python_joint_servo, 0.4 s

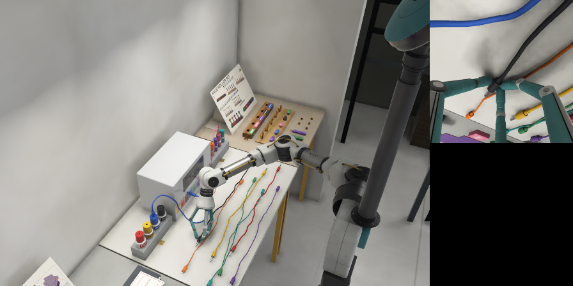R joints 78 31 -97 80 110 -60 -148, 601 -31 864, -14 49 -86, -98 -16 8, 10, tips 0 -24 200, 5 2 200, -6 2 201. Torso joints 430. Base. Camera -9 978 2341, 37 -69 -62, -88 -47 0
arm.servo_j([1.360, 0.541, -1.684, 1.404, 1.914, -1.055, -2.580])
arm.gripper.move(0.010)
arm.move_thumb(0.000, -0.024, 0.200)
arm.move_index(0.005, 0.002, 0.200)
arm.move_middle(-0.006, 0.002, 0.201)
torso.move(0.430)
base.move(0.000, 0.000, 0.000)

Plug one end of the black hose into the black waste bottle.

arm.servo_j([1.422, 0.547, -1.731, 1.474, 1.879, -1.058, -2.543])
arm.gripper.move(0.037)
arm.move_thumb(0.000, 0.008, 0.187)
arm.move_index(-0.034, -0.020, 0.176)
arm.move_middle(0.034, -0.020, 0.176)
